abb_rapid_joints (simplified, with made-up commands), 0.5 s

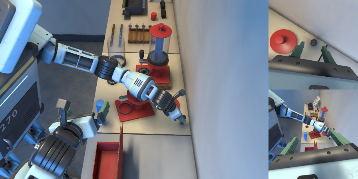R joints 92 23 -35 92 -66 84 -48, 445 -29 532, -16 89 -42, 89 31 33, 110. L joints 73 26 -54 52 -154 70 61, 692 374 86, 44 34 -83, 61 -79 0, 60. Torso joints 489. Base. Camera 713 -379 1106, -22 62 -76, 94 34 1
T_ROB_R: MoveAbsJ [92.3,23.3,-34.8,91.6,-65.6,84.3,-48.2], v10, fine, tool0;
T_ROB_R: g_MoveTo 110.0;
T_ROB_L: MoveAbsJ [73.1,25.7,-53.8,52.0,-153.5,70.1,61.4], v10, fine, tool0;
T_ROB_L: g_MoveTo 59.9;
Set_torso [489.4];
Set_base [0.0,0.0,0.0];

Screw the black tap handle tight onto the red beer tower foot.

T_ROB_R: MoveAbsJ [92.1,23.3,-34.9,91.6,-65.6,84.3,-48.2], v10, fine, tool0;
T_ROB_L: MoveAbsJ [78.7,19.1,-65.8,30.1,-144.0,55.7,58.7], v200, fine, tool0;
